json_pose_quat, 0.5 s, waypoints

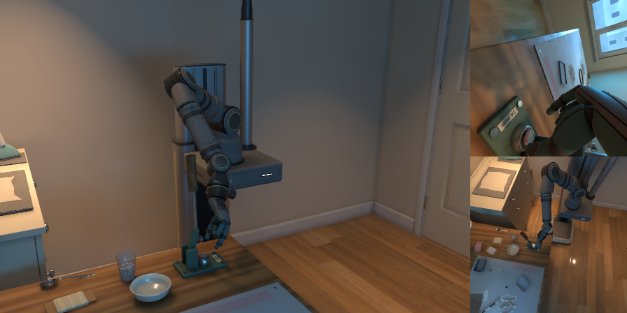R 482 -251 71, 0 -44 -90, 100 -1 0, 32, tips 13 9 104, 12 70 105, 6 36 62. Camera 1476 -709 636, -85 45 -28, 47 88 0
{"arm": {"position": [0.482, -0.251, 0.071], "rotation": [0.160, 0.691, 0.686, -0.161], "gripper": 0.032, "thumb": [0.013, 0.009, 0.104], "index": [0.012, 0.070, 0.105], "middle": [0.006, 0.036, 0.062]}}

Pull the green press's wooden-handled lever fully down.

{"arm": {"position": [0.482, -0.250, 0.072], "rotation": [0.160, 0.691, 0.686, -0.162], "gripper": 0.048, "thumb": [0.013, -0.003, 0.105], "index": [0.015, 0.082, 0.106], "middle": [0.004, 0.044, 0.089]}}
